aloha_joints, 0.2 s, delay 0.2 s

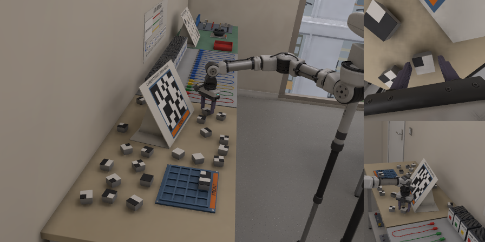R joints 65 91 -102 68 96 -80 -38, 777 -337 30, 0 0 -100, 63 -78 0, 60. Torso joints 683. Base. Camera 1043 1294 818, -7 -88 -47, -100 4 7
[1.143, 1.596, -1.776, 1.184, 1.677, -1.390, -0.656, 0.54, 0.683, 0.000, 0.000, 0.000]

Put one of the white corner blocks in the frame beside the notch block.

[1.143, 1.596, -1.776, 1.184, 1.676, -1.389, -0.657, 0.18, 0.683, 0.000, 0.000, 0.000]
